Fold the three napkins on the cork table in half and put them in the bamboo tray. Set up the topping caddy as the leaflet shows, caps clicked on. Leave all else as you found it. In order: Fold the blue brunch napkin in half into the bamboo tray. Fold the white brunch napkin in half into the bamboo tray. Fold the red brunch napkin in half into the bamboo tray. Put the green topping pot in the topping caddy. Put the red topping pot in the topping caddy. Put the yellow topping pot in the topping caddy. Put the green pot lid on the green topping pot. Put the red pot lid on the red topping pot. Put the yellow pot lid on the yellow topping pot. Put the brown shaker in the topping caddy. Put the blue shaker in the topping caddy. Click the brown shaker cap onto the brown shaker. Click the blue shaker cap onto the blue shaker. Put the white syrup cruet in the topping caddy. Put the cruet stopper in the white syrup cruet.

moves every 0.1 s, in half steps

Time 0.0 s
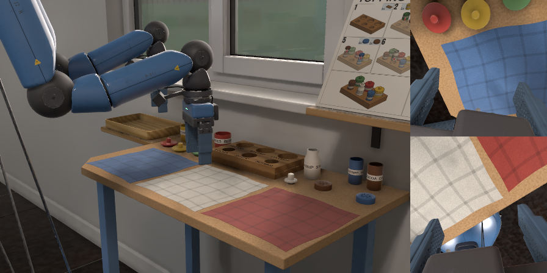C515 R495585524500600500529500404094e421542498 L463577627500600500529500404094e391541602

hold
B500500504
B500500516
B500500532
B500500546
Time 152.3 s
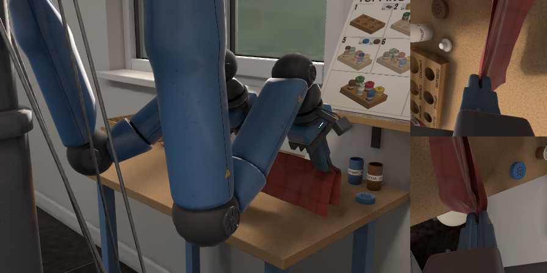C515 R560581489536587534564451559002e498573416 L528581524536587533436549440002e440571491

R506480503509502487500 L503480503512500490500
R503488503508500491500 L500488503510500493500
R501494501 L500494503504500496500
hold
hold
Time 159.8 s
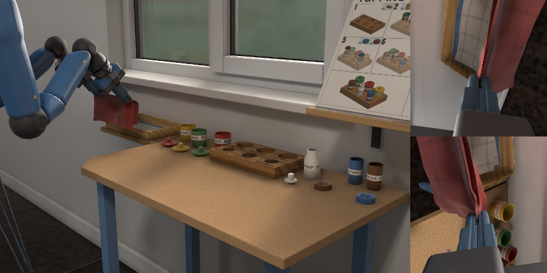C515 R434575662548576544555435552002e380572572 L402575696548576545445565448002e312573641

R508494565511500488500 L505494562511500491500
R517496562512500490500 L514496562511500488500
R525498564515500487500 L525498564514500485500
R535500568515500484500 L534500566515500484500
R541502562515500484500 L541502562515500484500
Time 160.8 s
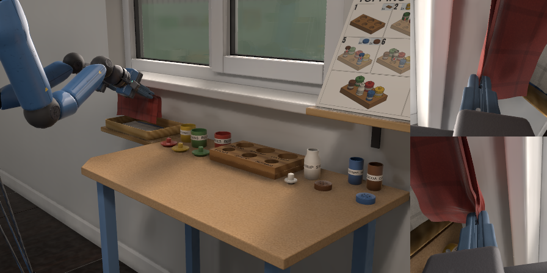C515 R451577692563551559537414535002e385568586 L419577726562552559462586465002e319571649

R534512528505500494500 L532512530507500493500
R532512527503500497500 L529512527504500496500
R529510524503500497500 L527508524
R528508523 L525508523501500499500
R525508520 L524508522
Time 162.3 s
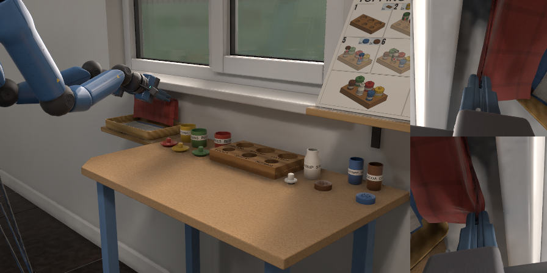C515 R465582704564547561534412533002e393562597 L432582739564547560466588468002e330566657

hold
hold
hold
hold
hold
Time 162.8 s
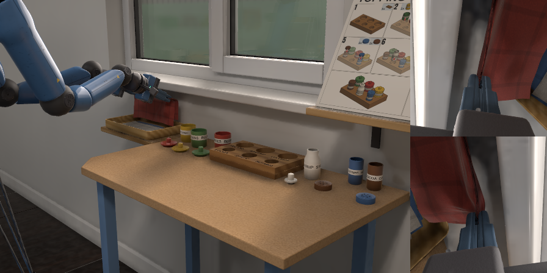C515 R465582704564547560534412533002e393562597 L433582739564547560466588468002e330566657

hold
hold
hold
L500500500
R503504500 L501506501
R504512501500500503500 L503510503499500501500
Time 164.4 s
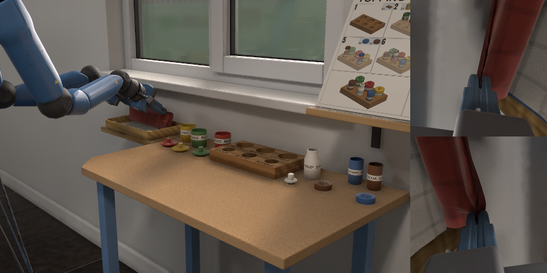C515 R460593699559559555543419540002e391563595 L428593734559559555457581460002e328567655

R485518486496500504500 L485520486495498506500
R487520485496500504500 L485520486496500504500
R488520486496500504500 L487518488496500504500
R487518488496500504500 L487518488496500504500
R487518488496500504500 L487520488496500504500
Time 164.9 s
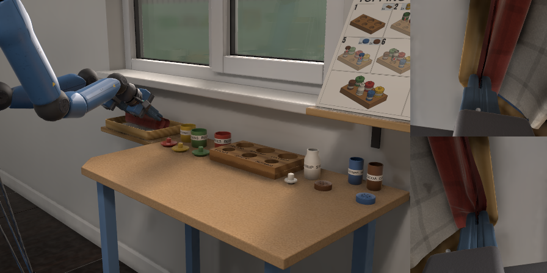C515 R456599696556564553547423544002e390565592 L424599730556564552453577456002e326568654

R487520488496500504500 L487522488496500504500
R485520486496500504500 L487520488496500504500
R485520486496500504500 L487520488
R487520488497500503500 L485520486497500503500
R487520488497500503500 L485520486497500503500
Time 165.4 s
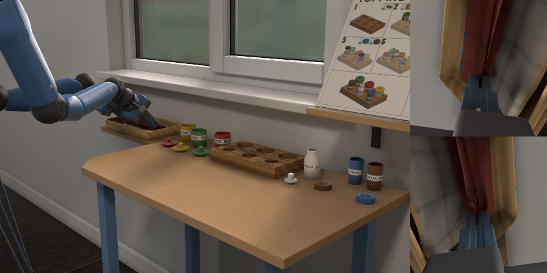C515 R453604692553568550550427546002e388566590 L421605727554567550451574454002e323570651

R485516486497500503500 L485516486497500503500
R485512486497500503500 L485512486497500503500
R487508488 L487508488497500503500
R491506489499500501500 L490504491
R495502493
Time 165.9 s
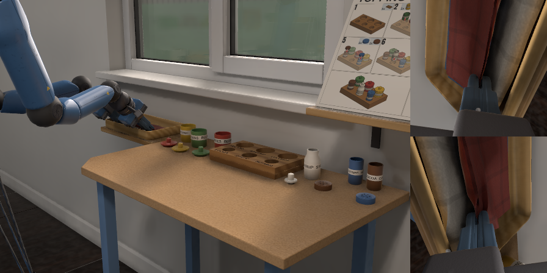C515 R449608689552570549551429548002e386568587 L416608723552570549449571452002e320571649

hold
L500500500
hold
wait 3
R501500499
hold
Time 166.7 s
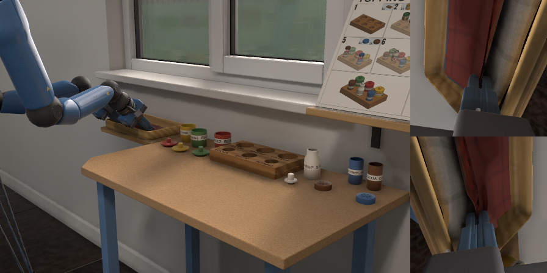C515 R449608688551570549551429548002e386568586 L416608723552570549449571452002e320571649

hold
hold
R499498499499502501500 L497498500499498501500
R497496497497502503500 L496498499497498503500
R496496496494500503500 L496496496497500506500
R495498493494500503500 L494496495496500507500
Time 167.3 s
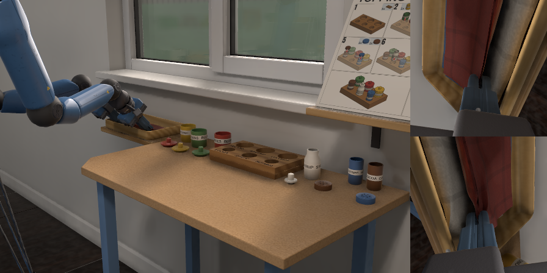C515 R448608688550572547553431549002e386568587 L416608722550572548448569451002e320571649

R495496493496500504500 L494496495496500504500
L496496496497500503500
R499498499499500501500
hold
hold
R501498501500502500510 L502500504500500500510
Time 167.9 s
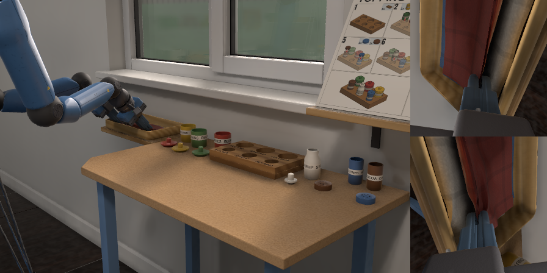C515 R447607687549574546554433551002e386568587 L415607721548574546446567449002e321571650

R503496503500502500513 L504498504500500500513
R506496503 L504494504
R507494504500500500520 L504492504500500500513
R503490503 L503490503
R499486501 L500488500
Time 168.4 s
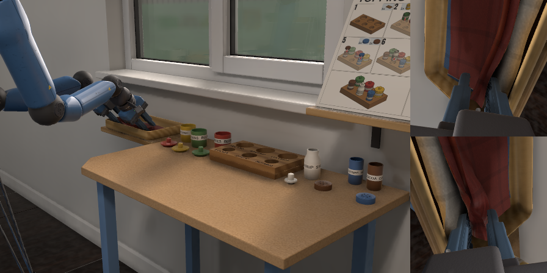C515 R449606688549574545555433551022e387567588 L416606723548574546446567449022e322570651

R496484499 L496486496
R494482495 L493484493
R490480491 L490480491
R487478488 L488476486
R482476484 L485474484
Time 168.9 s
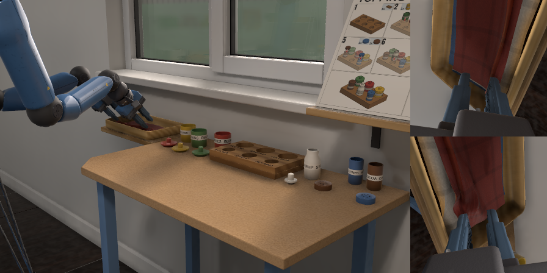C515 R446601686549574545555433551022e386568587 L414601721548574546446567449022e320571649

R482474484 L482474484
R484478485 L484480485
R487484488 L488484489
L494492495
R499498499
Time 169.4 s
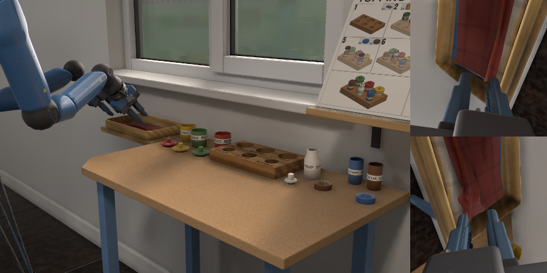C515 R443596683549574545555433551022e384569584 L410596717548574546446567449022e317572647

L500500500
hold
R499498499 L499498499
R497492492502504504500 L494492495496494499500
R491486483503510508504 L488486489490490496506
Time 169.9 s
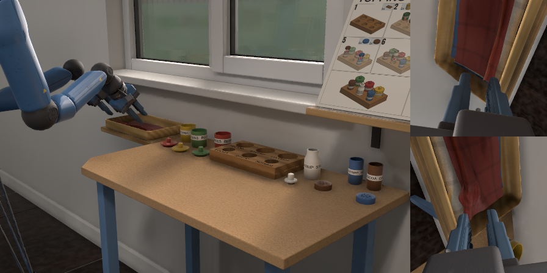C515 R442595681548575545557434549022e384569583 L409595716548575546448566446022e317572647

R486480471508516512500 L481480482487484493500
R481474464509520517507 L475474480483478492511
R483474463511522518500 L475474480481476491500
R487478464511522518509 L478478483481476491514
R491486465509524517500 L484484485481476491500
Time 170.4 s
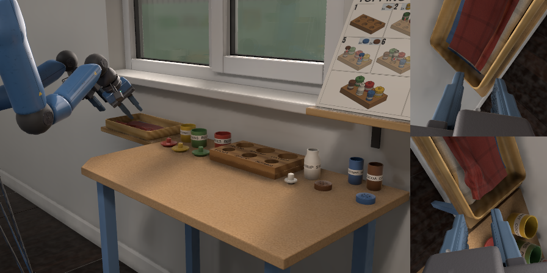C515 R438589672545578543575441529031e382571578 L403589711545579543467559426036e315572646

R494492468509524517500 L488488489483476489503
R494496468511524518500 L491492492484476491500
R496496469512524516503 L490492493484476491503
R497496468511524515500 L491492492484476491500
R499496466509524517500 L491494492484476491504
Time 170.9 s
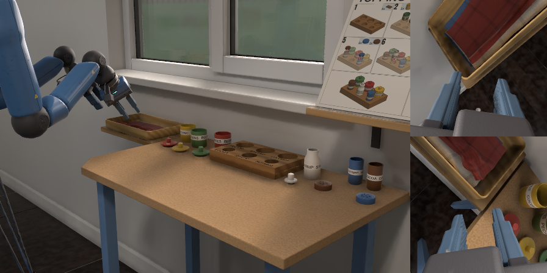C515 R437588664543581541587451507034e381572573 L401587709543581540489549414042e315572645

R499496466509526517500 L493494493484476491500
R500498467509526514504 L491494495483474492503
R500498467509526514500 L493494496483474492500
R501498466509526517500 L494494495484474491503
R504498466509526517500 L493494493484474491500
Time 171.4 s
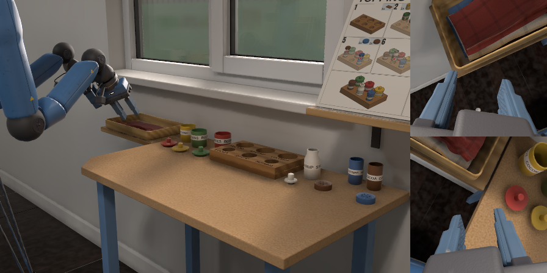C515 R437587654540583538592465480038e379573568 L399585707540584538515535407052e316572646

R506498467509526514504 L494496495484474491503
R506498467508526515500 L494496495486474492500
R506500467508526515500 L496496496486474492503
R510500468509526514500 L496498496484474494500
R510498468509526514503 L496498496484474494503
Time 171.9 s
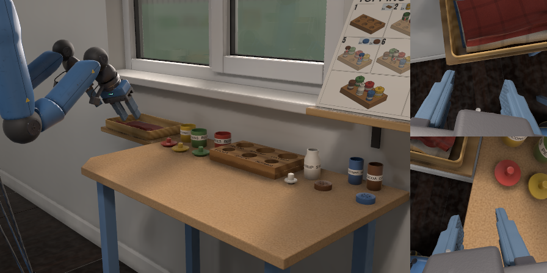C515 R439587644537586536586483453045e378573564 L397584706537586535543517411061e317572647

R513498468508528515500 L497498497486474492500
R514500470506528514500 L497498497486474492503
R516500471508528512500 L497498497487472493500
R517500472508526512503 L497500497487474493500
R515500478505520510500 L499500499488480495500
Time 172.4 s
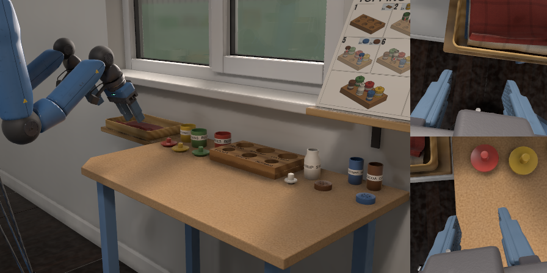C515 R443587636534588533572497431048e378574563 L396584705535588532565502424064e318571648

R511498485505514507500 L500500500493484496500
R507498493502508504500 L500500500
hold
hold
R499500499
hold
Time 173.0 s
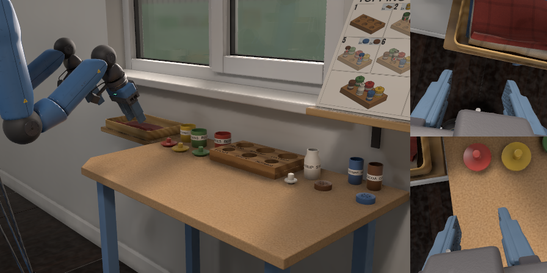C515 R444586635534588532569500428048e379574563 L396584705534588532569500427064e318571648

hold
B500498500
R500500500 B500494500
B500487500
B501481500
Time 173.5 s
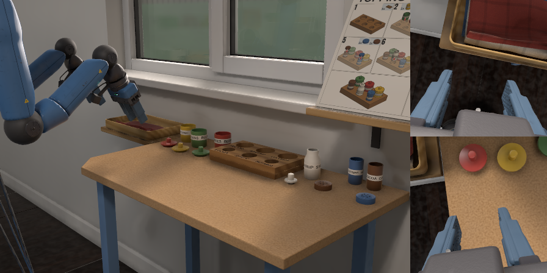C515 R446586632534588532569499428048e381574561 L398584703534588532569500427064e320571646

B501474500
L503498497 B501469501
B501463501
B501458501
B501454500
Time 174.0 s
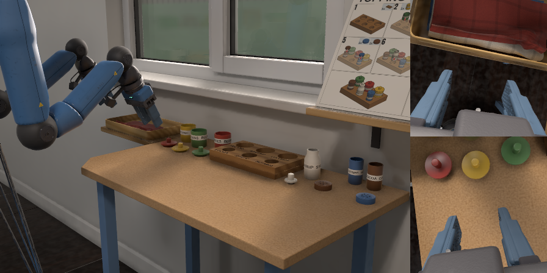C515 R460586618534588532569500428048e394574548 L412584689534588532569500427064e333571633

B501450500
B501446501
B502442501
B502439501
B502438501
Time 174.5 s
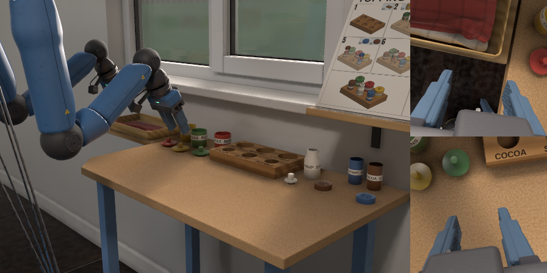C515 R483586595534588532569500428048e415574526 L434584666534588532569500428064e354571610

B502437501
B502437501
B501437501
B501437501
B502438501
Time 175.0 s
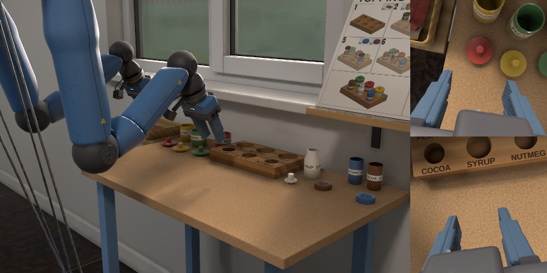C515 R505586573534588532570500428048e440574501 L456584643534588533569500428064e379571585

B502440501
B501444500
B501447500
B502450501
B502454501
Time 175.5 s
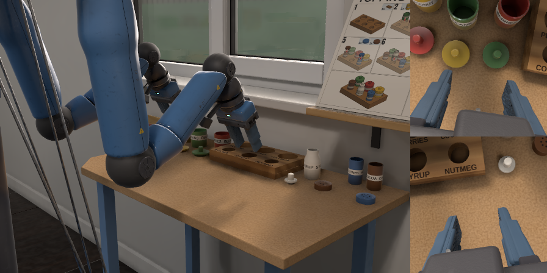C515 R529586549533588533570500429048e462574479 L480584619534588533569500428064e401571563

B501460501
B500465500
B501470500
B501476500
B500483501
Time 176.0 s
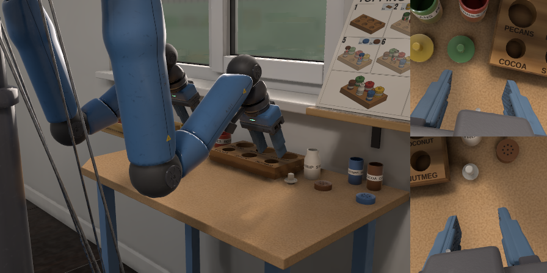C515 R541587537533588533570500429048e475574465 L492584607534588533570500428064e414571549

B500489500
B500495500
hold
hold
hold
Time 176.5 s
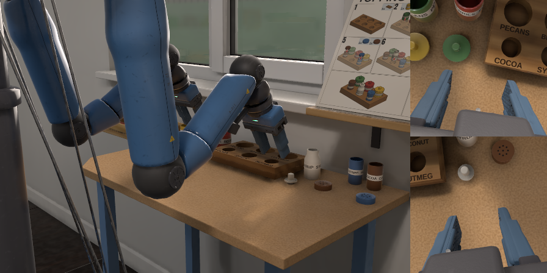C515 R542586536533588532570500429048e477574463 L493584606534588533570500428064e416571547

hold
hold
hold
hold
hold
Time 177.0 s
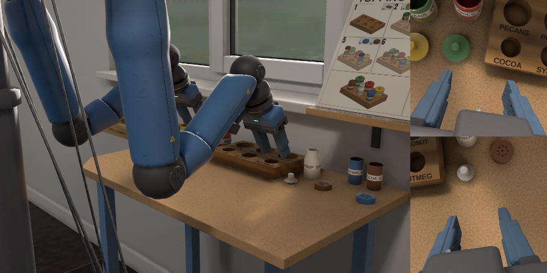C515 R542586536533588532570500429048e477574463 L493584606534588533570500428064e416571547

hold
hold
hold
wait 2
L498504517501500499503
L495508534504500496500
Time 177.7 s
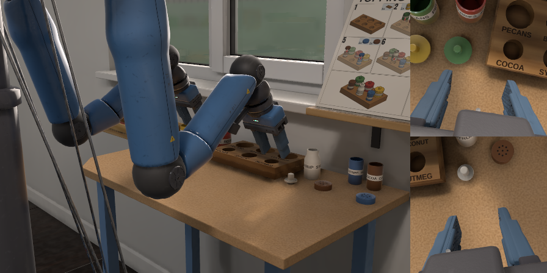C515 R542586536533588532570500429048e477574463 L493585608534588533569500428064e416571547

L494510553507500493500
L492514567508500491505
L491516574508500491500
L492516575510502490500
L492516575510502490500
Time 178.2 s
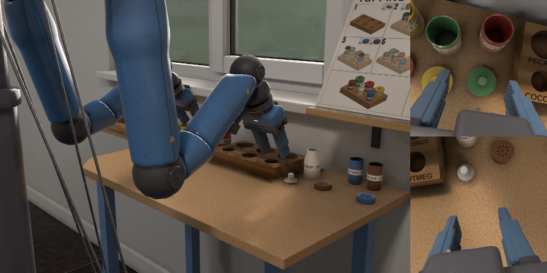C515 R542586536533588532570500429048e477574463 L491588625541582539569500427069e414571551

L491516574510500490500
L492516572510500490500
L492516570508500491503
L493512557507500493500
L495508540505500494500
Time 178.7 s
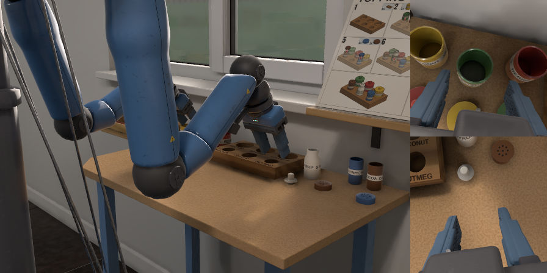C515 R542586536533588532570500429048e477574463 L489593646549575545568499427071e414570557

L498502520
hold
hold
hold
L500500500
hold
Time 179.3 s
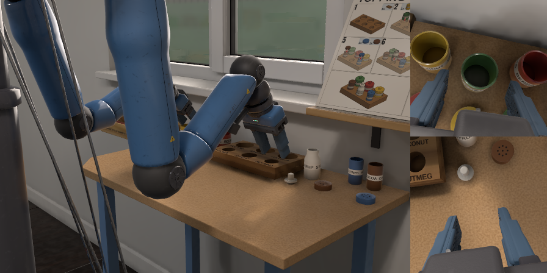C515 R542586536533588532570500429048e477574463 L488593647549574546568499427072e414570558

hold
L504506504
L510514510
L517524514
L520530516501500501500
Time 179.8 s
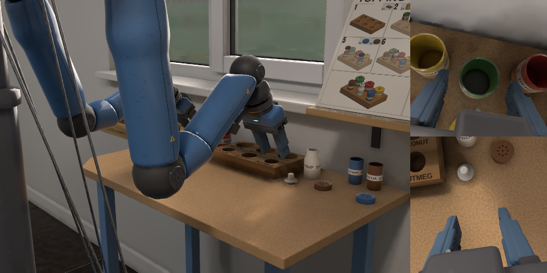C515 R542586536533588532570500429048e477574463 L491598650549574546568500427072e416569559

L520532519
L520530519
L517524514
L513516510
L506510505
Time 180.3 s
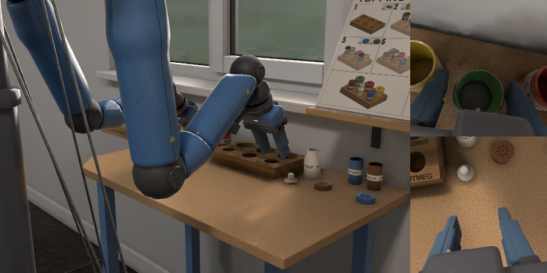C515 R542586536533588532570500429048e477574463 L496604654549574546568500427072e419567563

hold
hold
hold
L500498500500498500494
hold
hold
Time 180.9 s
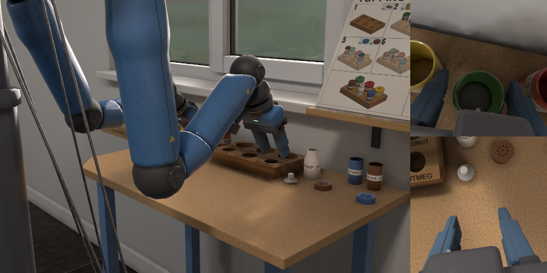C515 R542586536533588532570500429048e477574463 L496605654548574546569500428072e419567563

hold
L500500500500500500494
L499500499500500500494
L499500499500500500494
L500500500500500500494
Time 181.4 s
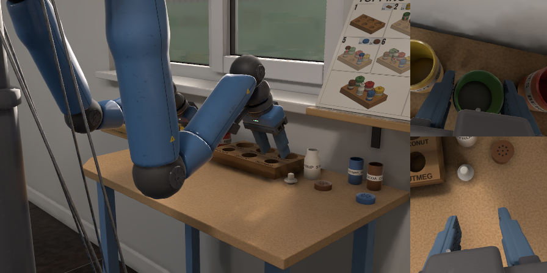C515 R542586536533588532570500429048e477574463 L496605654548574546569500428058e419567563

L500498500500500500494
L500498500500500500494
hold
hold
L500480497
L501458496500502500500
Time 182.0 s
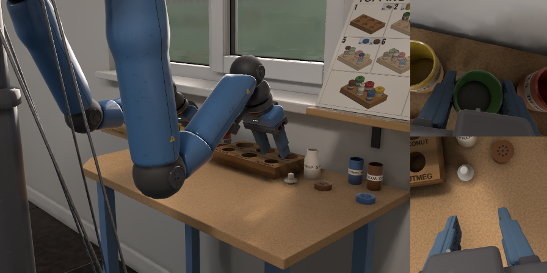C515 R542587536533589532570500429048e477574463 L496604654548575546569500428055e419567563

L508442488
L518432478
L533442462
L548460449
L558478445
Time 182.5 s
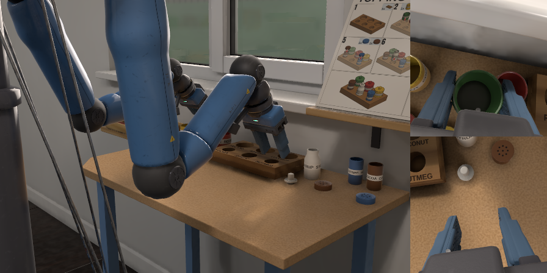C515 R542586536533588532570500429048e477574463 L503588645548575546569500427055e423566562

L563488444
L566496444
L568498443
L573502443
L575510444
